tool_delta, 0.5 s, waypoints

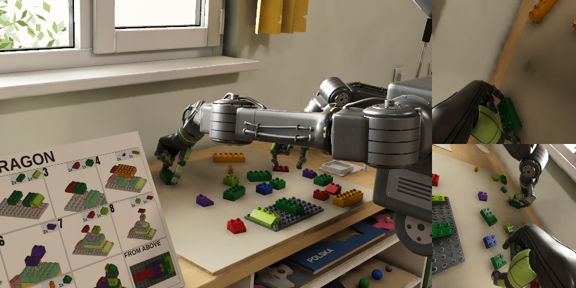R 217 469 1435, 1 100 0, -100 1 9, 29, tips 15 17 124, 15 77 126, 6 43 74, -10 40 66, -21 39 59. L -99 530 1473, -32 94 -12, 36 1 -93, 52, tips 15 -1 125, 15 -93 125, 6 -44 74, -10 -40 66, -21 -39 60. Base. Camera 558, 2 28 96, 100 -6 0

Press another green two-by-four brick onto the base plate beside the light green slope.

R500500500500500499501t500499500i500500500m500500499r500500500l501500499 L500500500500500500486t500491500i500512500m500500500r500500500l499500500 B501500500
